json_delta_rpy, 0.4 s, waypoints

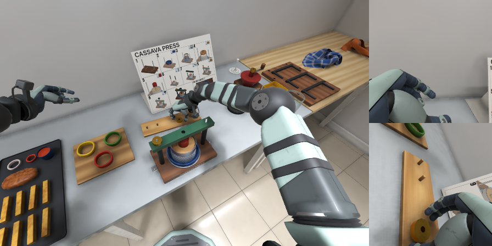R 632 -28 35, -2 -1 -100, 41 91 -1, 47, tips 13 10 104, 20 69 105, 6 70 105, -8 33 55. L 551 314 270, 49 -66 -57, -81 -59 -1, 20, tips 13 -17 105, 13 -62 106, 6 -36 62, -8 -34 55. Base. Head -5 50. Camera 132 -5 606, 63 -6 -77, -9 -100 0

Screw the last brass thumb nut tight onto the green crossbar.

{"right": {"position": {"x": -0.2, "y": 0.4, "z": -8.8}, "rotation": {"roll": 0.0, "pitch": -0.1, "yaw": 0.0}, "thumb": {"thumb_x": 0.0, "thumb_y": -0.1, "thumb_z": 0.7}, "index": {"index_x": 0.0, "index_y": -0.5, "index_z": 0.7}, "middle": {"middle_x": 0.0, "middle_y": -0.2, "middle_z": 0.0}, "ring": {"ring_x": 0.0, "ring_y": 0.6, "ring_z": -0.7}}, "left": {"position": {"x": -0.2, "y": -0.2, "z": 0.3}, "thumb": {"thumb_x": 0.3, "thumb_y": -0.3, "thumb_z": -0.1}, "index": {"index_x": -0.1, "index_y": 0.2, "index_z": 0.0}, "middle": {"middle_x": 0.0, "middle_y": 0.0, "middle_z": -0.6}, "ring": {"ring_x": 0.0, "ring_y": -0.2, "ring_z": -0.5}}, "base": {"forward": 0.0, "left": 0.2, "turn_left": 0.0}, "head": {"pan": 0.1, "tilt": 0.0}}
